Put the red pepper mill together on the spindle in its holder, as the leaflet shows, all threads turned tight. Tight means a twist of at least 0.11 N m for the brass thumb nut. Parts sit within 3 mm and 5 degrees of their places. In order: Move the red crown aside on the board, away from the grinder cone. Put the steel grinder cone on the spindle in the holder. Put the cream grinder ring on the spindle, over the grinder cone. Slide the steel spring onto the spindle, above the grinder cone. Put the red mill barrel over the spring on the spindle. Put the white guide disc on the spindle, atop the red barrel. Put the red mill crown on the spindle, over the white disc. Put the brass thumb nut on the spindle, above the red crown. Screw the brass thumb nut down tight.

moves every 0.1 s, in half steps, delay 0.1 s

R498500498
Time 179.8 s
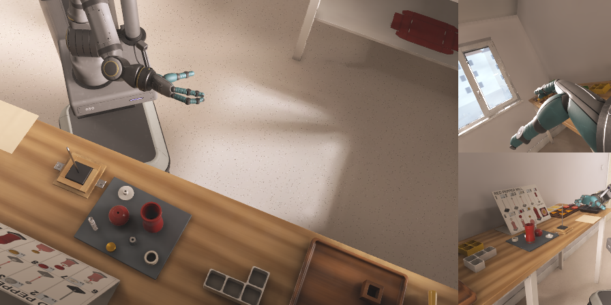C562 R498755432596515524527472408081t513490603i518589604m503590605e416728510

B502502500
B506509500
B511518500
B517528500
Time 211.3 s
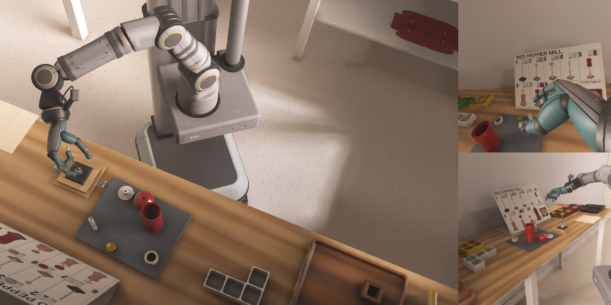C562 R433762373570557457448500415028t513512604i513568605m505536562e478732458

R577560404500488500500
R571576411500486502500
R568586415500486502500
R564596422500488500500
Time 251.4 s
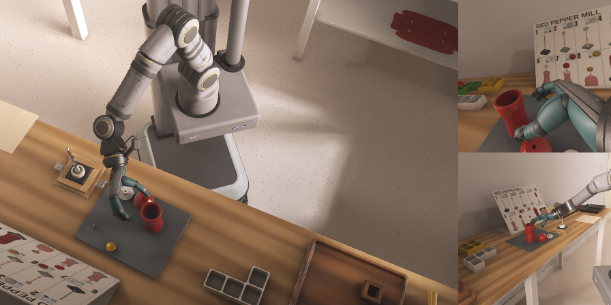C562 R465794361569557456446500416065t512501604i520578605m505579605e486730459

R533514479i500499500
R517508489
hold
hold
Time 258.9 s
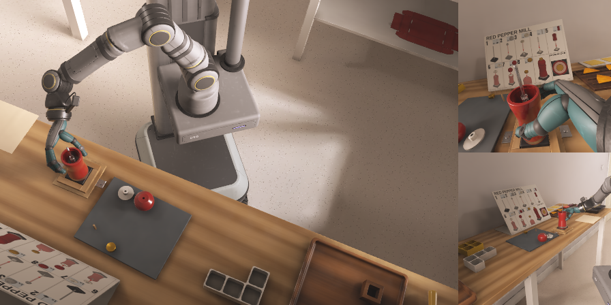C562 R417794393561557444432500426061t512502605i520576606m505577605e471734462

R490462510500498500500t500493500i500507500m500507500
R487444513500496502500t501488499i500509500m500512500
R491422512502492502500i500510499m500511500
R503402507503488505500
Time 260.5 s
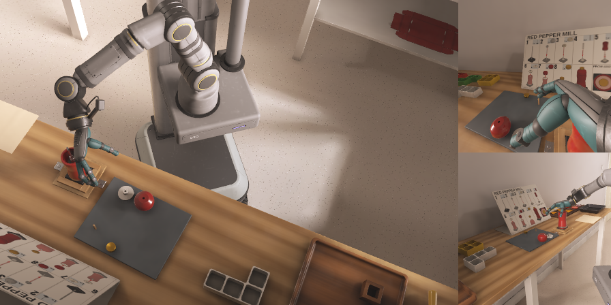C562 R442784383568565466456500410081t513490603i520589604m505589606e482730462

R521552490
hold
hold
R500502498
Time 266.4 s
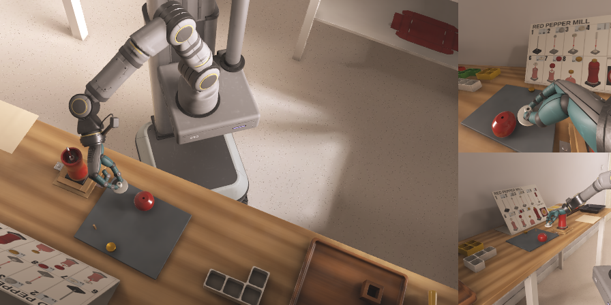C562 R447790377566567465453500412002t513529604i513550606m505537556e484730461

R402426499500524500500
R397432514500524500500t500505498i501494498
R398438533500524500500t500506498i501493497
R407440549500524500500t500504499i500495498
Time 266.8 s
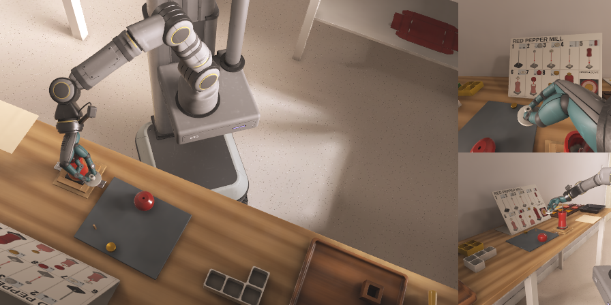C562 R431776376560567457441500419002t513529604i513550606m505537555e481731461

R429450552500518500500
R451460546
R473476529t501505499i501496499m500500501e489502512
hold
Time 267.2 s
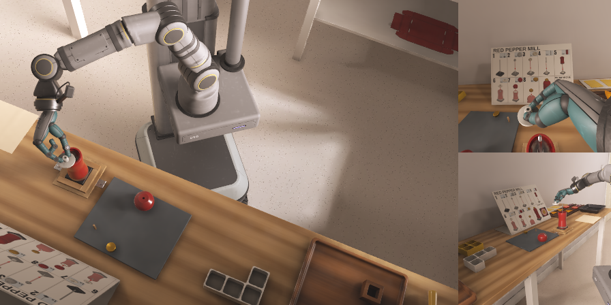C562 R418767384555567450433500426003t513528604i513550605m505537555e479731462

hold
hold
hold
hold
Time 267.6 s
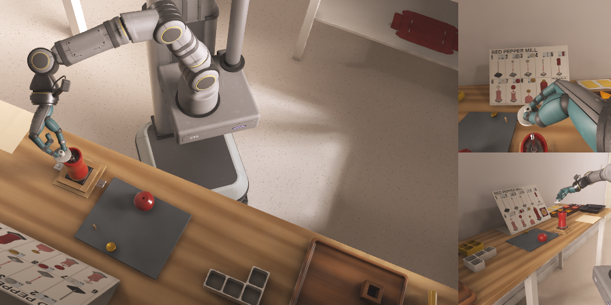C562 R416765386555567450432500426002t513528604i514550605m505537556e478731463

hold
R502500511
R503502521
R506502536
R507504541
R506510530
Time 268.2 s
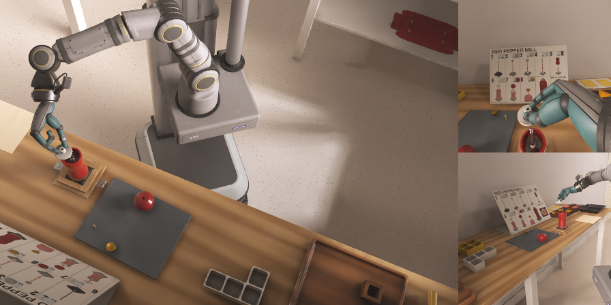C562 R416765389555567450432500426002t513528604i514550605m505537556e479731464

R503514515
R501520504
R500526500
R500538498
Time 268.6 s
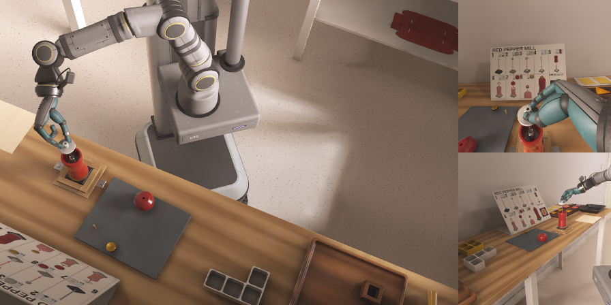C562 R417768393555567450432500426002t513528604i514550605m505537556e480730465

R500552498
R502556498
R502550500
R500538500
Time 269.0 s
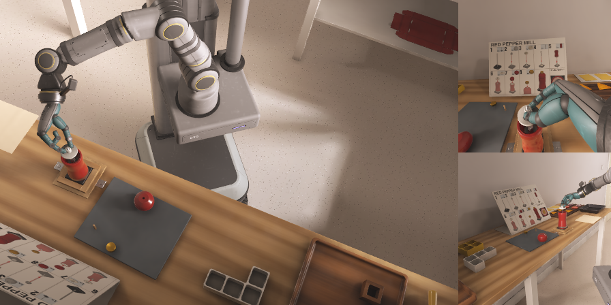C562 R417776393555567450433500426002t513528604i514550605m505537556e479731465

R500528498
R500516498
R500508498
hold
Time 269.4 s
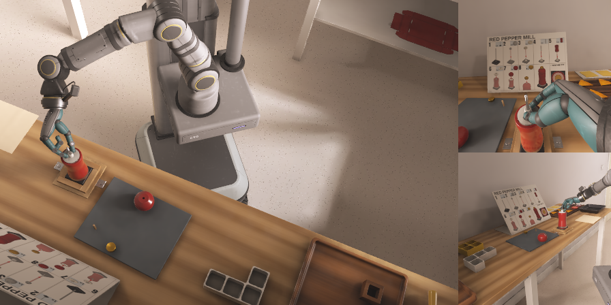C562 R417781393555567450432500426002t513528604i514550605m505537556e478731464

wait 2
Rt500502499i500498499
Rt501500500i500499500
Rt500499500i500501500
Rt500498500i500502500
Rt500498500i500502500
Rt500497500i500503500
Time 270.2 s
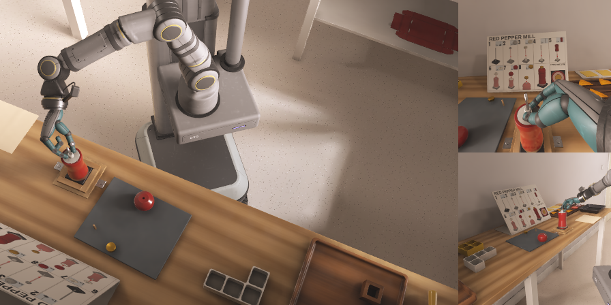C562 R417781393555567450432500426005t513526605i514552605m505537556e478731464

Rt500495500i500505500m500500502
Rm500499503
Ri499503500m500499503
Rm500499503
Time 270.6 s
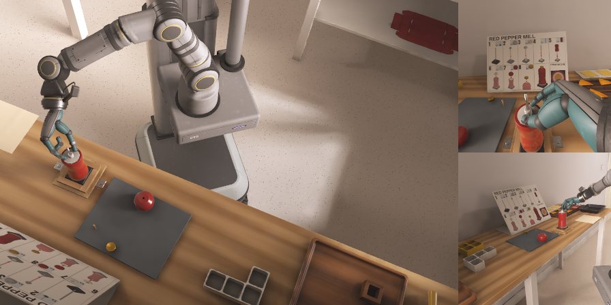C562 R417781393555567450432500426012t513522605i513557605m505536559e478731464

Rm500500502
Rm500500502
hold
Rm500501501
Rm500501501
hold
R500492500
R498480502
R498462500t500494500i500506500
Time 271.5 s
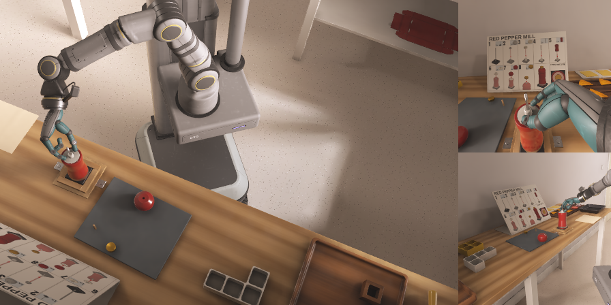C562 R417781393555567450433500426013t513521604i513557605m506536562e478731464

R504446491t500489500i500511500
R522442476498498500500t500484500i500515500
R546450459497494497500t500482500i500517500
R567474447495488495500t500484500i500518499
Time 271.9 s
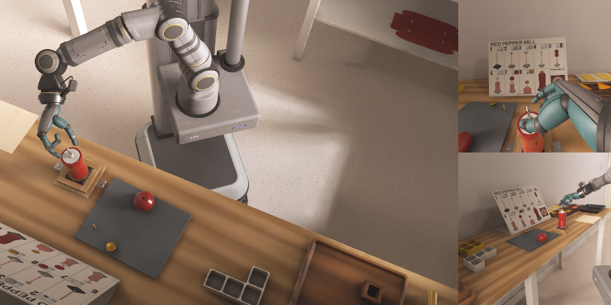C562 R418773392555567450433500426028t513512605i513568605m505537562e480730465

R584504443494484490500t500484499i500515499
R594534447492482490500t500489498i501510498
R594558455492482490500
R590574463494484490500
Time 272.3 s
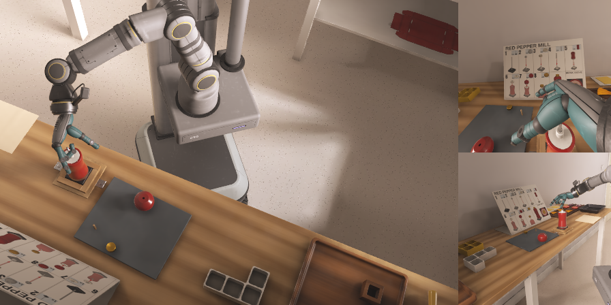C562 R433773382563562453440500420059t513491604i513588604m505537562e484729464

R584586474495488493500
R580592481497492495500
R574596488
R563588492
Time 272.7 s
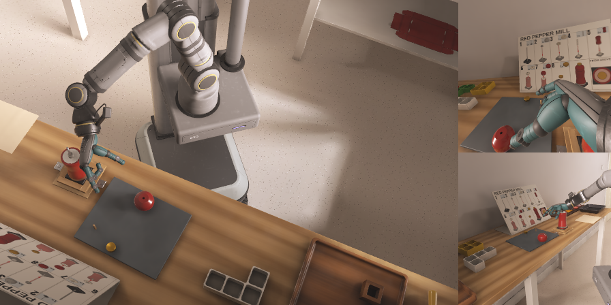C562 R446786378568558455445500416061t513490603i513589604m505537562e485729464

R548574494
R531550499
R516528500
hold
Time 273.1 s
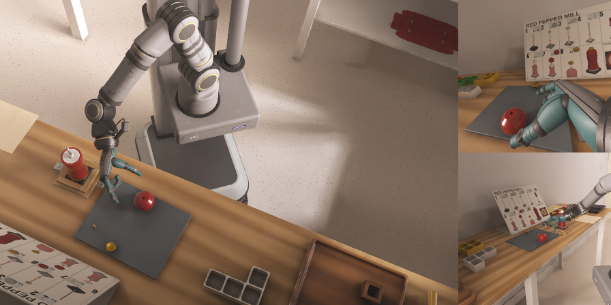C562 R455799377568558456446500416061t513490603i513589604m505537562e485729462

R502502498
hold
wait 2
Ri501500500m499501508
Ri504500501m499506525
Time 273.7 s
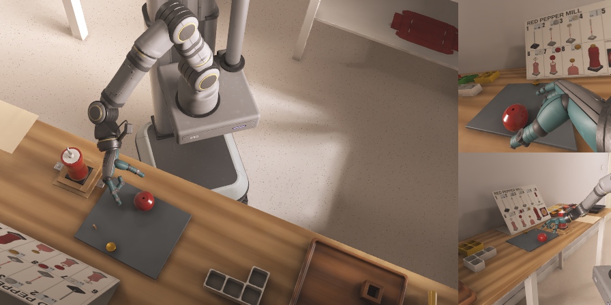C562 R456801377569558456446500416061t513490603i513589604m505537562e485729462

Ri506500501m499529539
Rm501546533
Rm501543517
Rm501527503
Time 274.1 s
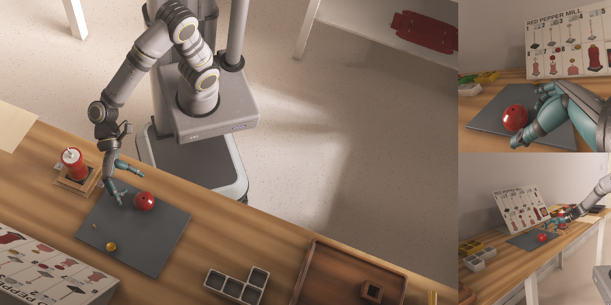C562 R456800377569558456446500416078t513490603i519589604m505570605e485729462

Rm500513499
hold
hold
hold
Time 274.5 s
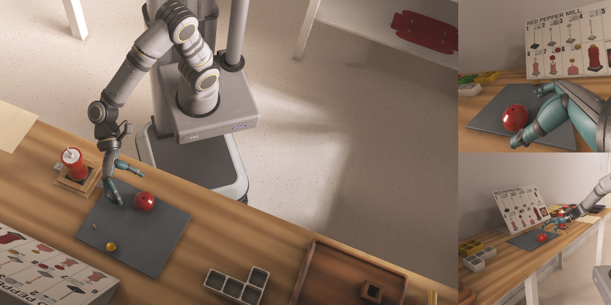C562 R456800377569558456446500416081t513490603i520588605m505589605e485729462

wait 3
R510510492t500510502i500494501m500494501
R522520484i500489501m500488501
R536532477t500509501i500490500m500488500
R543536475t500505500m500496499
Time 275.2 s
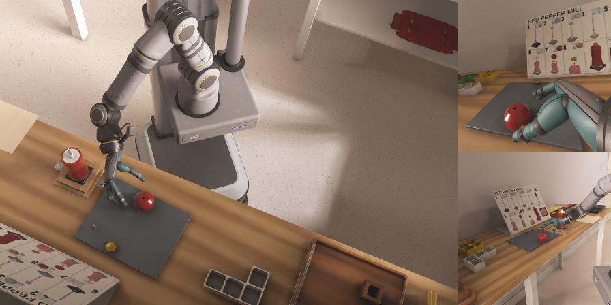C562 R459803375569558456446500416067t513499605i519577606m505580606e484730461

R538532478500500498500t500503500i501500499m500497500
R527522481t500504500m500497500
R515512489t500501500i501500500m500498500
hold
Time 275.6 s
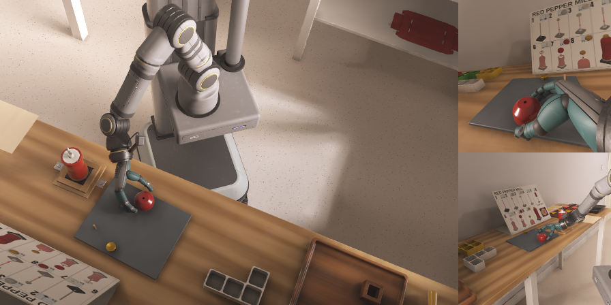C562 R464808372569557456446500416062t513503605i520577605m505576605e484730459

hold
R500500500t500503500i499497500m500497500
Rt500505500i499495500m500495500
Ri500495500m500495500
Rt500504500i500495500m500495500
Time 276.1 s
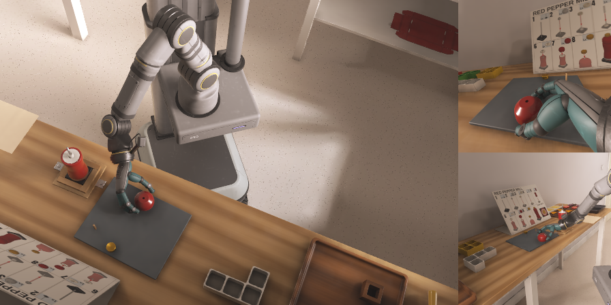C562 R465808372569557456446500416057t513505605i520574605m505574605e483730459

Rt499504500i500495500m500495500
Rt499504500i500495500m500495500
Rt500499500i500495500m501500500
Rt500503500i500499500m500499500
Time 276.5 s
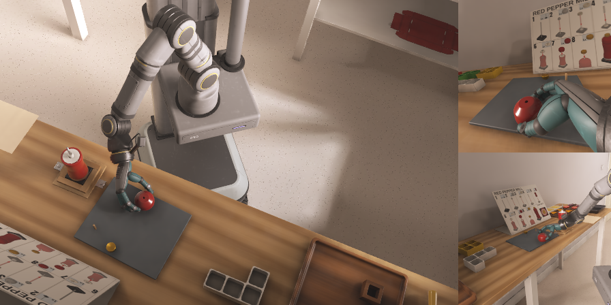C562 R465808372569557456446500416048t513508605i520568605m505569605e483730459

Rt501509500i500498500m500497499
Rt501515499i499496500m500494499
Rt501515498i499494499m500493498
Ri499492499m500492498
hold
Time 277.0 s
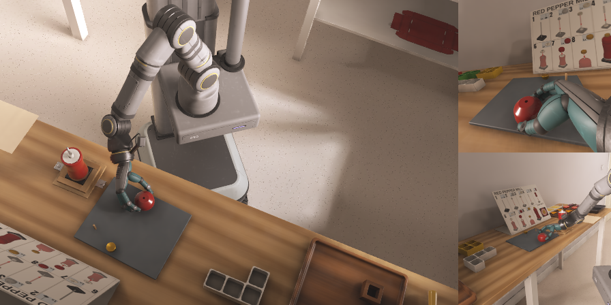C562 R465808372569557456446500416046t513510605i520568605m505569605e483730459

hold
R500486498m500493499
R497472497
R481454494
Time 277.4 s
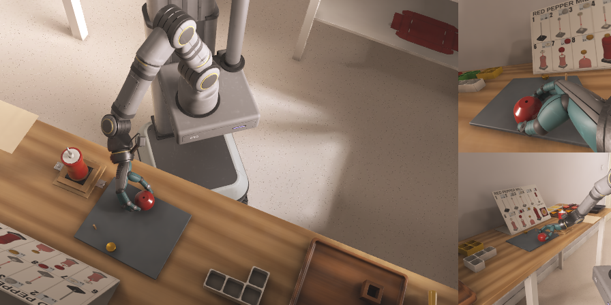C562 R465807372569557456446500416046t513510604i520568605m505568605e484730459

R463442490
R441426487498502500500
R425416487500506500500
R416412491500510500500
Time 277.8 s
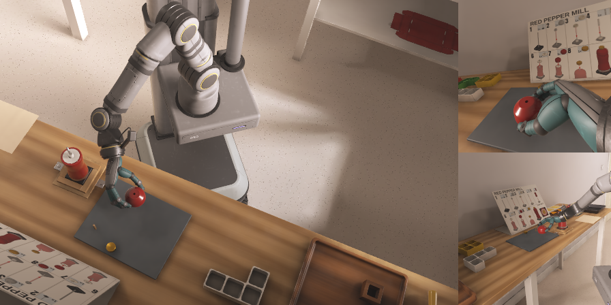C562 R456794370569557455445500416046t513510604i520568605m505568605e485730461

R410412498500512500500
R406416506500512500500
R403420513500512500500
R403424521500510500500t499514498
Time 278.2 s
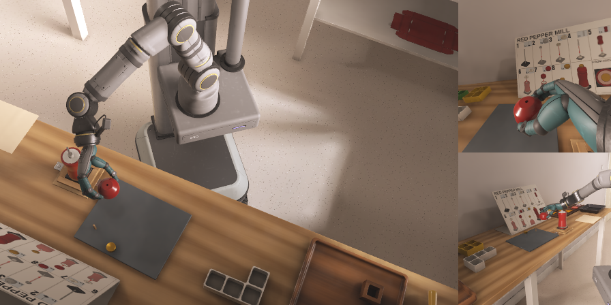C562 R442781370566557451440500420046t513510604i520568605m505568605e484730461

R403430530498510500500
R403438542498510500500
R407446549500510500500
R423460550500510500500
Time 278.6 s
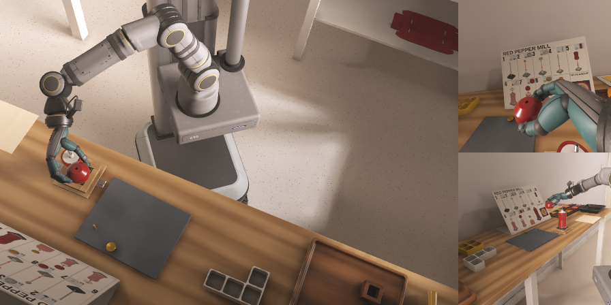C562 R425770376563557447435500424046t512510604i520567605m505568605e479732460

R443474545t502514499e477506511
R469488528
R485494513500502502500
hold
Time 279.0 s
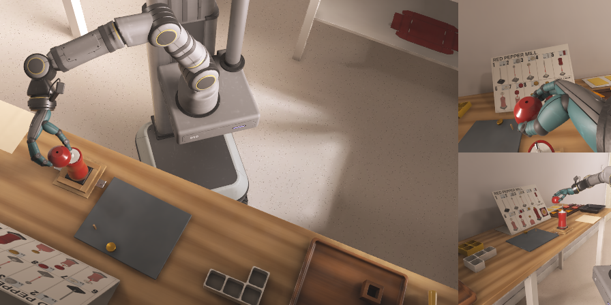C562 R415765383561557445433500426046t512509604i520567605m505568605e474733461

hold
hold
R505500513
R508500530
R512502548
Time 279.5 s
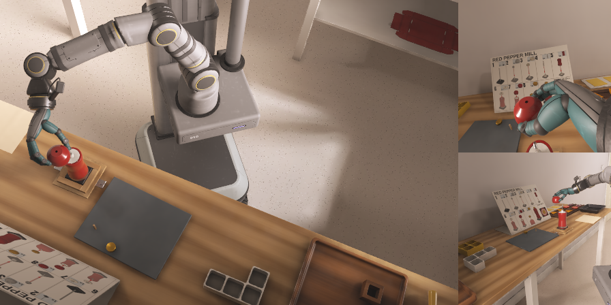C562 R415765384560557445432500426046t512509605i520567605m505568605e475733462

R513504552502500500500
R510512539
R506522520
R503532505
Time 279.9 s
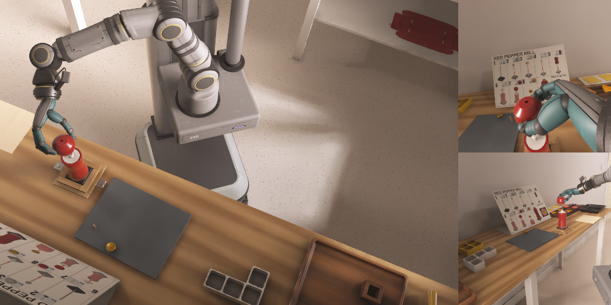C562 R417766392560558444432500427046t512509605i520567605m505568605e478731465

R500536500
R500536498
R500538498
R500536498
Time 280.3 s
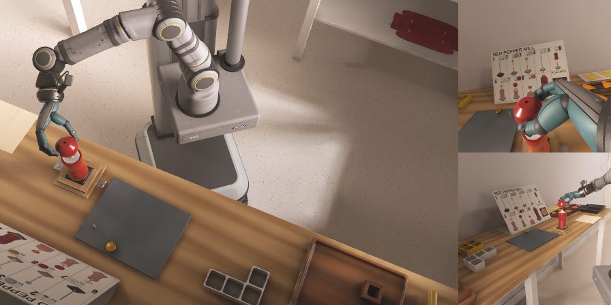C562 R417772393560558445432500426046t512509605i520567605m505568605e478731465

R500534500
R500528500
R500522498t501511499i500495499m500495499
R500516498t500504500i500498500m500498500
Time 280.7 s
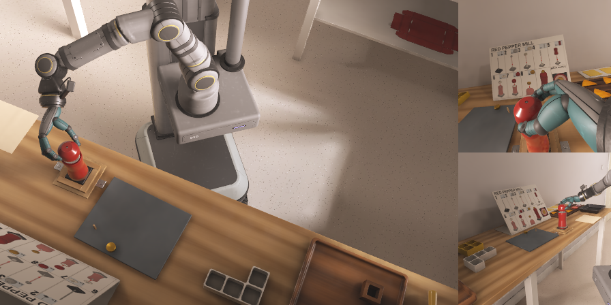C562 R417778393560558445432500426046t512509605i520567605m505568605e477731464

Rt500499500i500501500m500501500
Rt500499500i500501500m500501500
Rt500498500i500502500m500502500
Rt500498500i500502500m500502500
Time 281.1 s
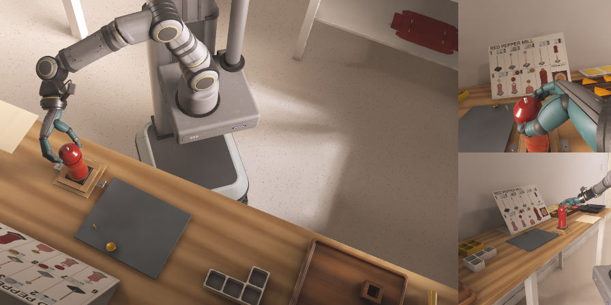C562 R417780393560558445432500426049t512508605i520569605m505569605e476732464

Rt500495500i500506500m500506500
Rt500495500i500507500m500506500
Ri500505500
R500494498
